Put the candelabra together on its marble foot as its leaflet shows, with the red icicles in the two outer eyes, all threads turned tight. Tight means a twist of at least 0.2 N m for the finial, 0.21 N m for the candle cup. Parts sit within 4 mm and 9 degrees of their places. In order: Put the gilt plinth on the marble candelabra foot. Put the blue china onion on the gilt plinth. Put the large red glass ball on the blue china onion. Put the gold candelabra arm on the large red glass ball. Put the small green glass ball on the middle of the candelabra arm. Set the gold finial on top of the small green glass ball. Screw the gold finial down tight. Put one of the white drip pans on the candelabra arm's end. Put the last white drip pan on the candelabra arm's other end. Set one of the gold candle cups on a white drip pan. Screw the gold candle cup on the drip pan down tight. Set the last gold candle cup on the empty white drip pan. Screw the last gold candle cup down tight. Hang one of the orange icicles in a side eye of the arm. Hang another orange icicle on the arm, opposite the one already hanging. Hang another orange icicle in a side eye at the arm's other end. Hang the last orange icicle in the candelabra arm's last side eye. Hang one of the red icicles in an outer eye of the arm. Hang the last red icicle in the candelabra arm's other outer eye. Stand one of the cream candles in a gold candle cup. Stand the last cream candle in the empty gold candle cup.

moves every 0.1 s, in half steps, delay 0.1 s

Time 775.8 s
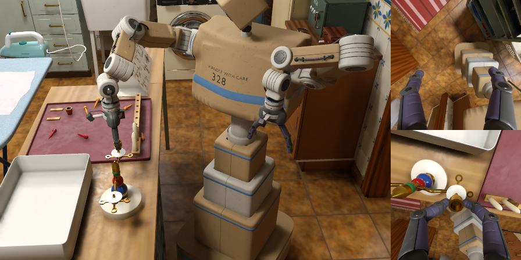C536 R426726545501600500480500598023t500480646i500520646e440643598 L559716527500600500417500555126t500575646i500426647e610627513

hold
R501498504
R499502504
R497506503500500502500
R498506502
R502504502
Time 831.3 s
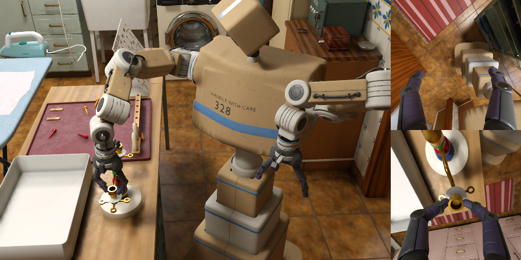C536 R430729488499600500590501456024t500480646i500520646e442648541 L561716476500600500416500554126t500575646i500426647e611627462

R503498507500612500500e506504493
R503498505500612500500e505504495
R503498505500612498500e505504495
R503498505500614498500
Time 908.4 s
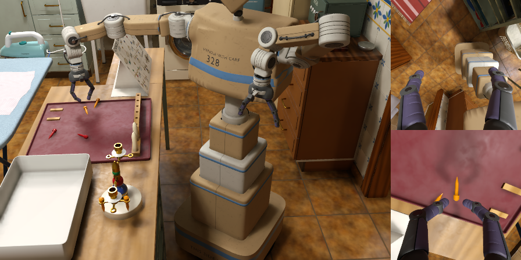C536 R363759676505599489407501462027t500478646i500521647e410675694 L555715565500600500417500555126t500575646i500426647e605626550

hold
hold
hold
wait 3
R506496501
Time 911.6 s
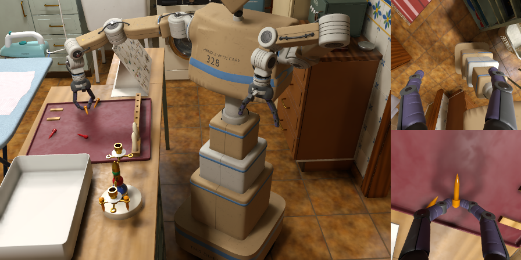C536 R363770676504599491408501462012t500486646i500514646e410680692 L555715565500600500417500555126t500575646i500426647e605626550

R504456501
R504426501
R507408497502498502500e500452520
R517404479515490507500e501442513
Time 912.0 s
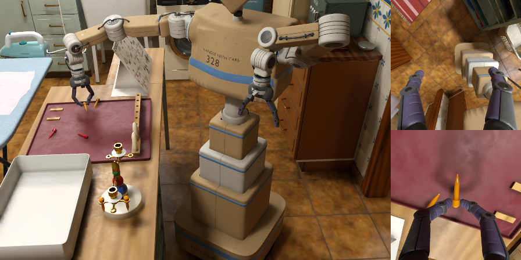C536 R363762676504599490408500462012t500486646i500514646e410676695 L555715565500600500417500555126t500575646i500426647e605626550

R525412458532480513500e498438489
R530428445543472521500e499434457
R531442439546468526500e501434437
R532454447539470527500e503442429
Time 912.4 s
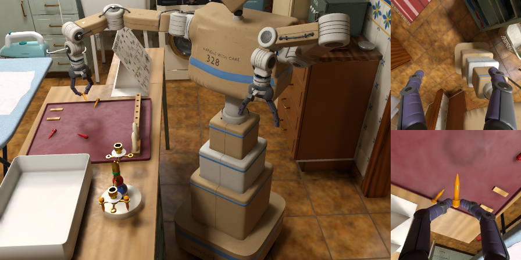C536 R366745669494599508413499450012t500486646i500514646e410664695 L555716565500600500417500555126t500575646i500426647e605626550

R528464455534474523500e507452426
R521476470525482518500e507468436
R515484479516488512500e506480450
R508490489507494506500
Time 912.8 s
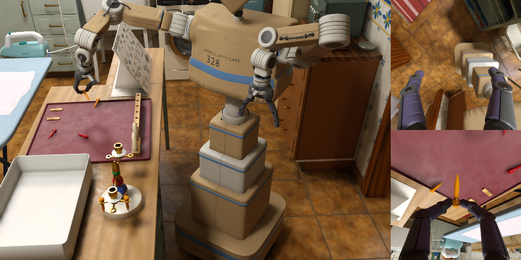C536 R371738661474592530424500435012t500486646i500514646e411653682 L555716565500600500417500555126t500575646i500426647e605626550

hold
R504496501
hold
hold
R501496496500496500500
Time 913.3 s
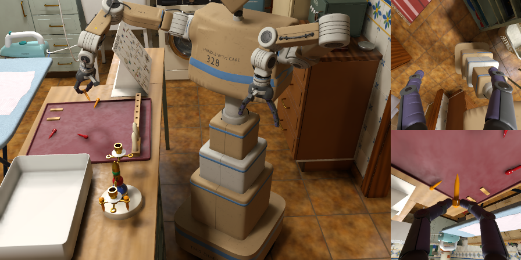C536 R371737659471590532426500433012t500486646i500514646e412652680 L555715565500600500417500555126t500575646i500426647e605626550

R495496485502490502500
R489496467504482503500
R485496446503472505500
R480496422505460507500
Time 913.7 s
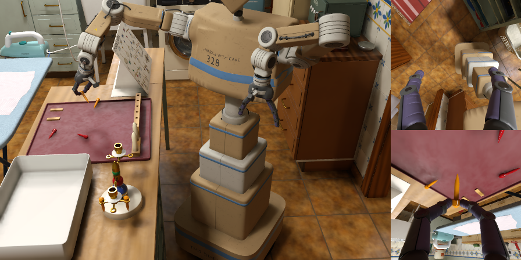C536 R369737654467590530433500426012t500486646i500514646e412652677 L555715565500600500417500555126t500575646i500426647e605626550

R476492399506450509500
R478490371506438511500e515514428
R487484338505426515500e520518423
R504478307504416521500e529514418
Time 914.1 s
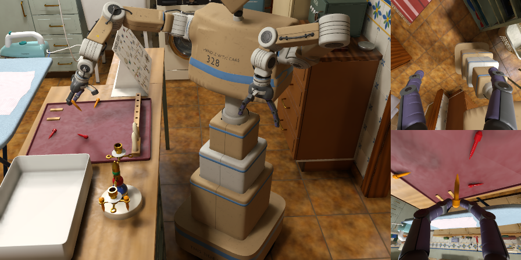C536 R363736630452586518466501406012t500486646i500514646e415653664 L555716565500600500417500555126t500575646i500426647e605626550

R528466279499410524500e537510414
R563452248496402530500e542516417
R601436245489404532500e540520429
R620430280485420532500e534526444
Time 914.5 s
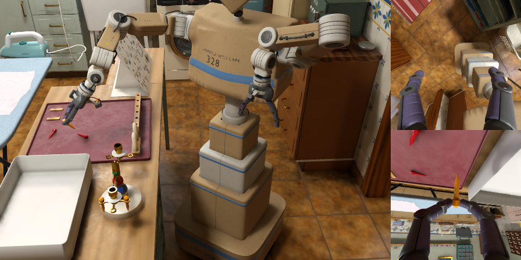C536 R374727574437574475538500407012t500486646i500514646e424657643 L555716565500600500417500555126t500575646i500426647e605626550

R611432341484444525500e522534462
R595442389486462519500e516542475
R582448419484474517500e508550479
R574456442487482516500e508554481
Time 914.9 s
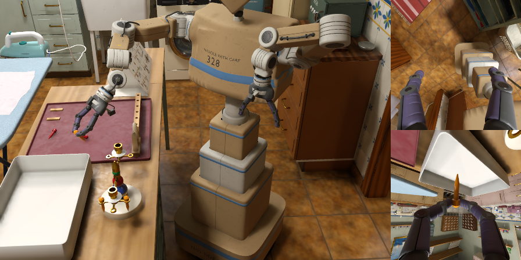C536 R393716549439562451563501422012t500486646i500514646e428662637 L555715565500600500417500555126t500575646i500426647e605626550

R571456452487488514500e516564481
R572458460487492514500e517572479
R570460470485496513500e526576483
R570460478485502515500e530588484
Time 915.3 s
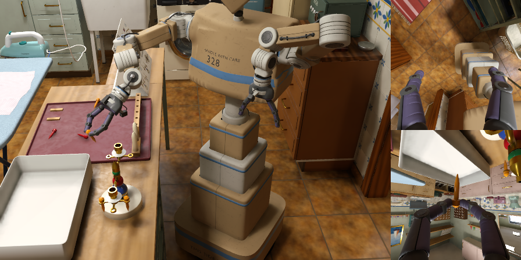C536 R410706537437550440569500428012t500486646i500514646e432678632 L555716565500600500417500555126t500575646i500426647e605626550

R563464491487506516500e531582490
R553474503489510514500e523560497
R545480508489512512500e517534497
R545484511487512512500e513512497
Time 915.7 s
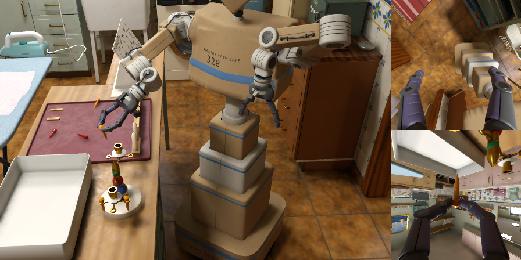C536 R421701536430541441565501424012t500486646i500514646e438691630 L555715565500600500417500555126t500575646i500426647e605626550

R546490516489514512500e510498490
R545496522489516512500e513488484
R542502525491518512500e516482481
R540504525491516512500
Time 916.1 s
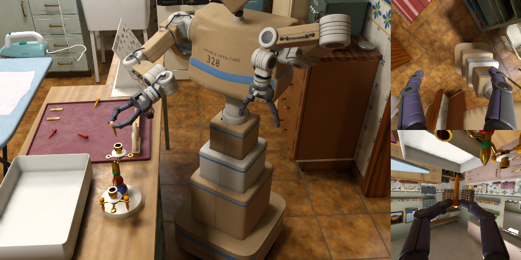C536 R430700539421531447556500417012t500486646i500514646e440690628 L556716565500600500417500555126t500575646i500426647e605626550

R533508525494516511500
R530512525494514509500
R525512526496512507500e520490484
R522510521497508504500
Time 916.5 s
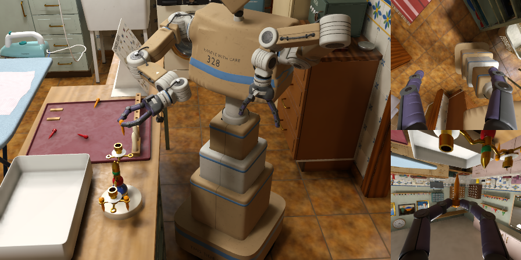C536 R436703544414523454548500412012t500486646i500514646e444687624 L556716565500600500417500555126t500575646i500426647e605626550

R515506517497506504500
R510504512498506502500
R505502507
R501500504
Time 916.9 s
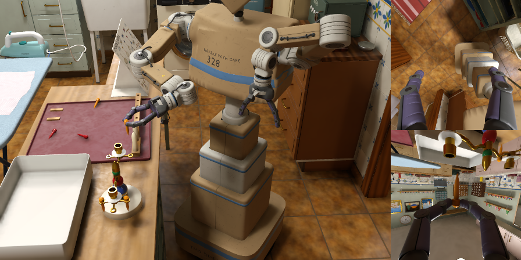C536 R439704546412521456544500410012t500486646i500514646e446687623 L556716565500600500417500555126t500575646i500426647e605626550

hold
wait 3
R495498505
hold
hold
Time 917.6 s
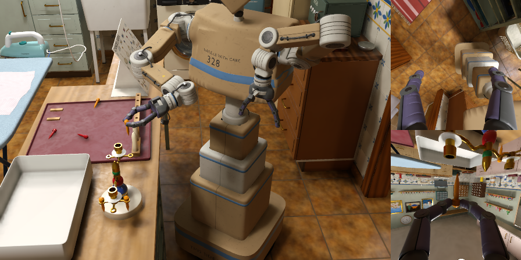C536 R439704546412521457544500410012t500486646i500514646e446687623 L556716565500600500417500555126t500575646i500426647e605626550

R499496504
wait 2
R499512504
R499530504500500502500
R499552504
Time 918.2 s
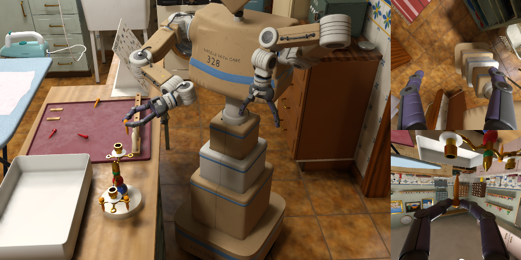C536 R438705547412521457544500410012t500486646i500514646e445687623 L556716565500600500417500555126t500575646i500426647e605626550

R499564504
R499568504
R501562504
R501546504
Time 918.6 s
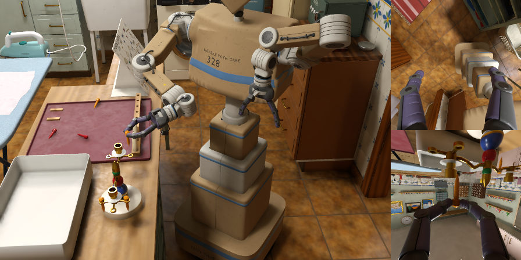C536 R438720547412520457544500410012t500486646i500514646e448693624 L556716565500600500417500555126t500575646i500426647e605626550

R499532504
R499514504
hold
hold
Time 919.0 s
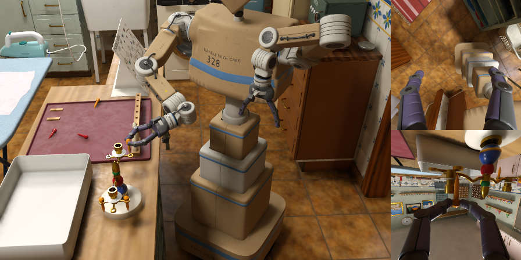C536 R438726547412520457544500410012t500486646i500514646e449695624 L556716565500600500417500555126t500575646i500426647e605626550

hold
R498506502
R498516502
R499524504
R499528504
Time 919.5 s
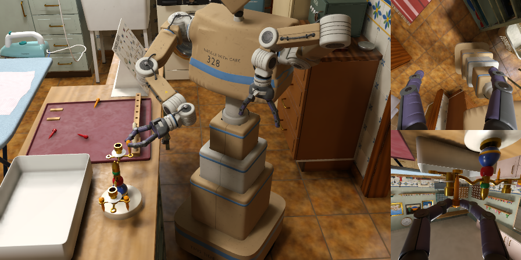C536 R438728547412520457544500410012t500486646i500514646e450697624 L556716565500600500417500555126t500575646i500426647e605626550

R499534504
R502538502
R499530504
R499522504
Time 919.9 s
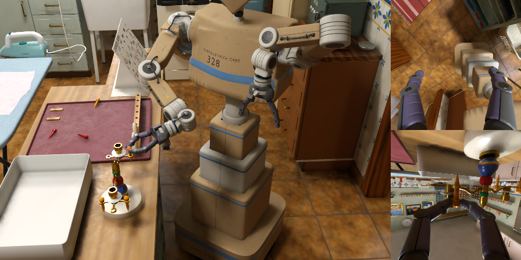C536 R438735547412520457544500410012t500486646i500514646e452699624 L556716565500600500417500555126t500575646i500426647e605626550

R500516502
R500512502
R499506504
hold
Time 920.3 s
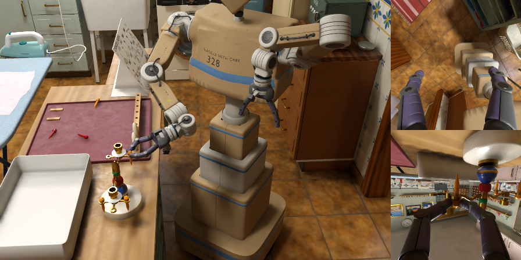C536 R438739547412520457544500410012t500486646i500514646e454702624 L556716565500600500417500555126t500575646i500426647e605626550

R499498504
hold
Rt500508497i500488495
Rt500503499i500496499
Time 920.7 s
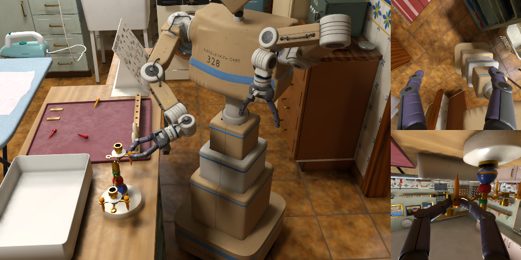C536 R438740547412520457544500410012t500486646i500514646e454702624 L556716565500600500417500555126t500575646i500426647e605626550

Rt500499500i500501500
Rt500497500i500503500
Rt500495500i500505500
Rt500493500i500506500
Rt500495500
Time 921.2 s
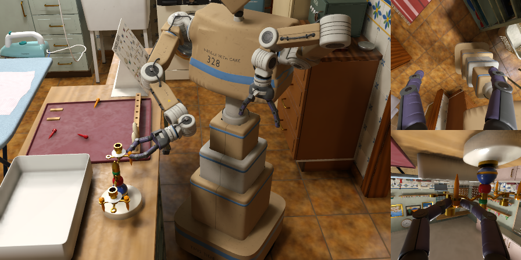C536 R438740547412520457544500410020t500482646i500518646e454702624 L556716565500600500417500555126t500575646i500426647e605626550

hold
R501494504i500501500
R512480509
R519464518
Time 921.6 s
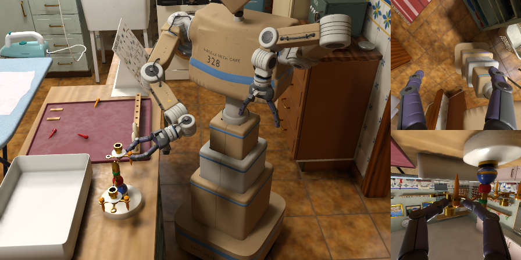C536 R438739547412520457544500410027t500478646i500522646e454701624 L556716565500600500417500555126t500575646i500426647e605626550

R498452536500494498500
R468450555503488496500
R430458569503482495500
R406470576503480495500e380446585
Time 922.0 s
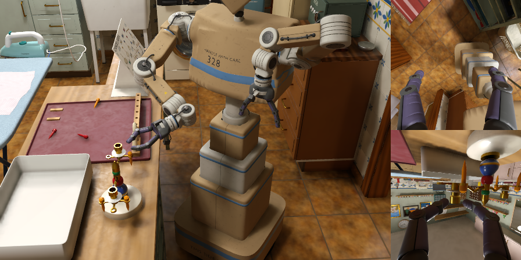C536 R438732553415522453549500413027t500478646i500522646e443696628 L556716565500600500417500555126t500575646i500426647e605626550

R395476582506476493500
R397482583508476491500
R405490590511474488500
R418498599512472484500
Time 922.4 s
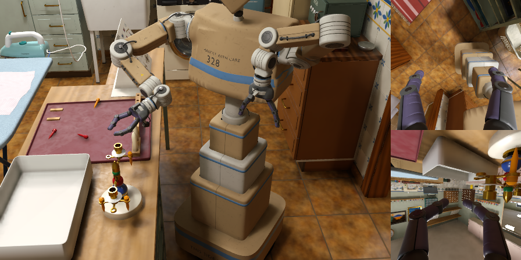C536 R418727568425529440563501422027t500478646i500522646e420685649 L555716565500600500417500555126t500575646i500426647e605626550

R437500597513472484500e463520697
R446502591513472488500e490508674
R450508594517472487500e502478654
R453514605522468484500
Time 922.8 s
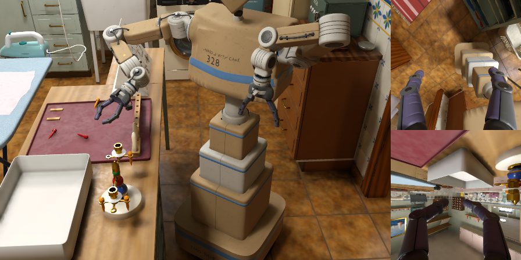C536 R404727587441541430577500436027t500478646i500522646e410685687 L555715565500600500417500555126t500575646i500426647e605626550

R455518617528466483500
R460520620530466484500
R463522625532464484500
R469522620534464485500
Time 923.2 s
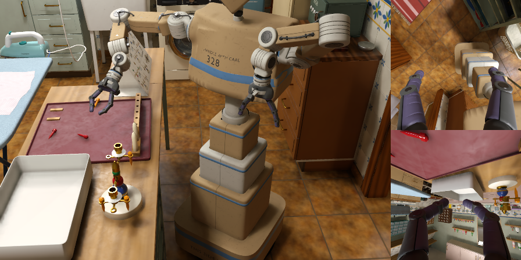C536 R395732610463559428589501455027t500478646i500522646e416675716 L555715565500600500417500555126t500575646i500426647e605626550

R471524621533466487500
R471526621535468489500
R471526621537470491500
R473526621536472493500
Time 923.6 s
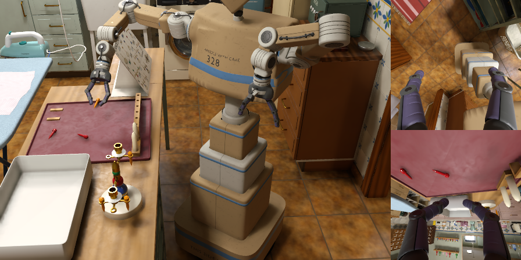C536 R389738635486577438598501478027t500478646i500522646e423670727 L555715565500600500417500555126t500575646i500426647e605626550

R473526619534476495500
R473528617533482497500
R475528617533492499500
R475530619533504499500
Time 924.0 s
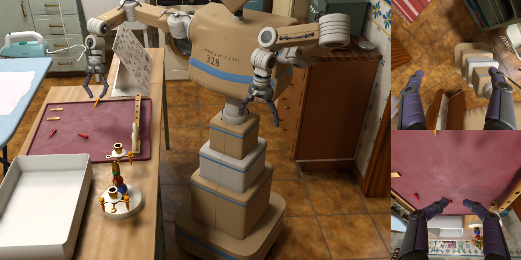C536 R383744661498590456600500495027t500478646i500522646e424668728 L555715565500600500417500555126t500575646i500426647e605626550

R476530615529516498500
R476532605525526497500e500506502
R482534586521528498500
R488532555515520499500
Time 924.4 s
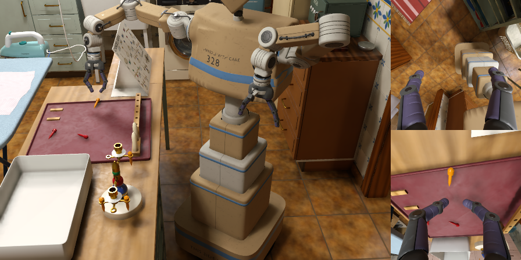C536 R377752687497597476599499483027t500478646i500522646e425668730 L555715565500600500417500555126t500575646i500426647e605626550

R494524529508512500500
R498510510
R501500504
hold
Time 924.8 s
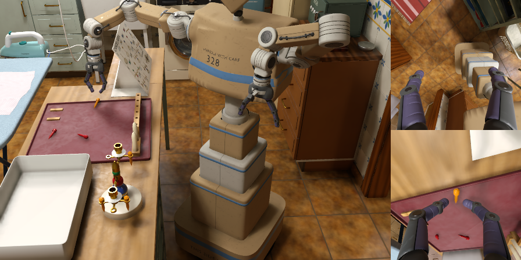C536 R376756692496598480597499476027t500478646i500522646e424668729 L555715565500600500417500555126t500575646i500426647e605626550

hold
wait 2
R505496497
hold
R504496499
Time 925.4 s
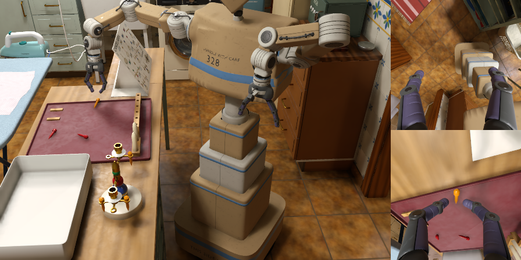C536 R376756692496598481597500476027t500478646i500522646e424668729 L555715565500600500417500555126t500575646i500426647e605626550

hold
hold
R504516499502500500500
R503534496
R503542496
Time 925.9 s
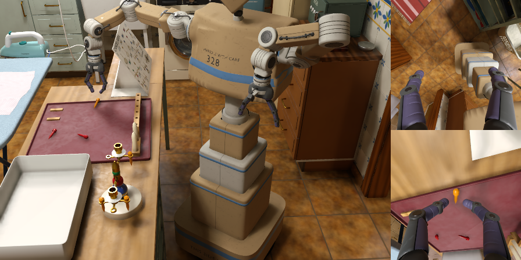C536 R376758692495598481597500476027t500478646i500522646e424668729 L555715565500600500417500555126t500575646i500426647e605626550

R502538498
R502530498
R502520498
R502508498
